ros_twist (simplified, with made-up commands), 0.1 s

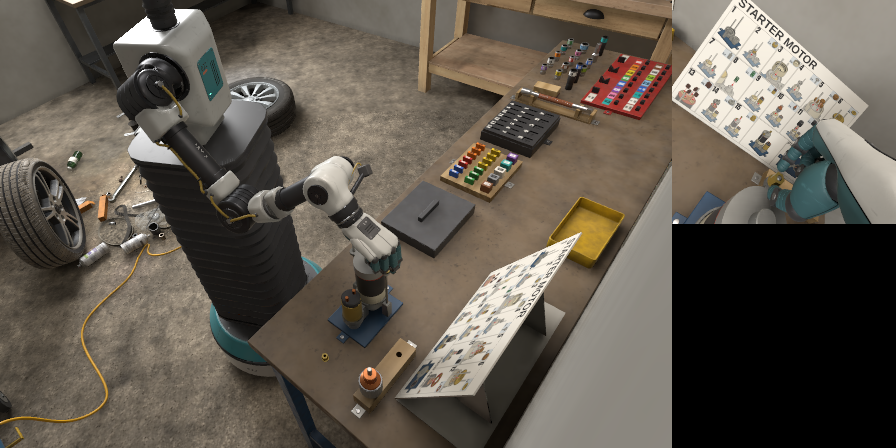R 589 -356 204, 12 -3 -99, 91 -41 13, 9, tips 15 30 125, 15 64 126, 6 44 72, -10 39 64, -22 40 57. Base. Camera 705 -924 970, -24 64 -73, 96 26 -10

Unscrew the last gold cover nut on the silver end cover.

twist: {linear: {x: -0.003, y: 0.001, z: 0.002}, angular: {x: 0.16, y: -0.19, z: -2.03}}
gripper: {position: 0.009}
thumb: {thumb_x: 0.000, thumb_y: 0.000, thumb_z: 0.000}
index: {index_x: 0.000, index_y: 0.000, index_z: 0.000}
middle: {middle_x: 0.000, middle_y: 0.001, middle_z: 0.010}
ring: {ring_x: 0.000, ring_y: 0.000, ring_z: 0.000}
little: {little_x: 0.000, little_y: 0.000, little_z: 0.000}
cmd_vel: {linear: {x: 0.000, y: 0.000}, angular: {z: 0.00}}
